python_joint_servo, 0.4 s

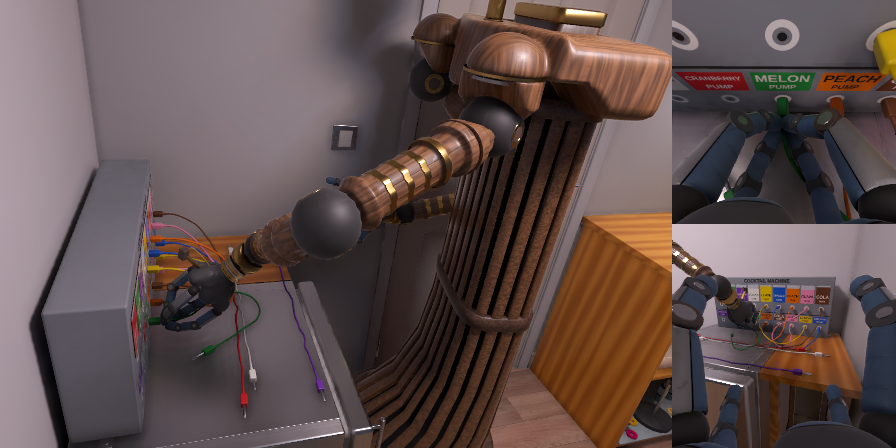R joints 5 -59 10 125 134 -52 3, 316 -181 155, 88 45 17, 44 -59 -68, 195, tips 0 -110 179, 109 0 179, 0 109 179, -109 0 179. L joints 43 81 -129 110 9 -70 -109, 739 236 58, 75 15 -64, 59 -60 54, 5, tips 0 10 176, 12 -4 177, 0 -15 180, -15 -1 179. Torso joints 446. Base. Camera 486 1170 810, -11 -88 -45, -99 7 10
right.servo_j([0.085, -1.029, 0.169, 2.182, 2.342, -0.905, 0.055])
right.gripper.move(0.195)
right.move_thumb(0.000, -0.110, 0.179)
right.move_index(0.109, 0.000, 0.179)
right.move_middle(0.000, 0.109, 0.179)
right.move_ring(-0.109, 0.000, 0.179)
left.servo_j([0.754, 1.407, -2.260, 1.921, 0.164, -1.214, -1.908])
left.gripper.move(0.005)
left.move_thumb(0.000, 0.010, 0.176)
left.move_index(0.012, -0.004, 0.177)
left.move_middle(0.000, -0.015, 0.180)
left.move_ring(-0.015, -0.001, 0.179)
torso.move(0.446)
base.move(0.000, 0.000, 0.000)

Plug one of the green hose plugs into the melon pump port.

right.servo_j([0.084, -1.027, 0.168, 2.182, 2.341, -0.901, 0.057])
left.servo_j([0.746, 1.413, -2.253, 1.883, 0.177, -1.181, -1.920])
left.gripper.move(0.017)
left.move_thumb(0.000, 0.022, 0.182)
left.move_index(0.016, 0.003, 0.179)
left.move_middle(0.000, -0.014, 0.179)
left.move_ring(-0.014, 0.000, 0.179)
